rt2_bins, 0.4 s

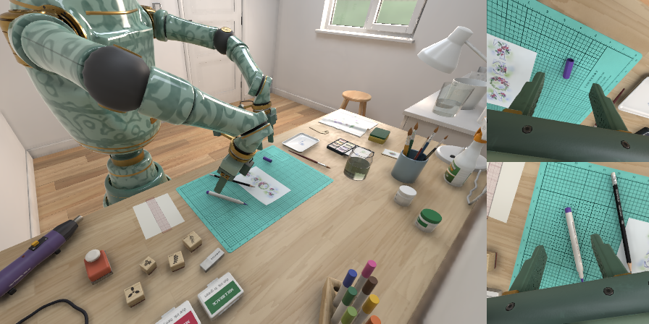R 451 -231 79, -39 10 -91, 28 96 -2, 59. L 565 9 78, 16 -10 -98, 56 83 1, 60. Camera 557 -736 515, -8 81 -58, 99 11 1

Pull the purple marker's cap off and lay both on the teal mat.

0 121 127 149 128 128 128 117 121 131 149 128 128 128 116
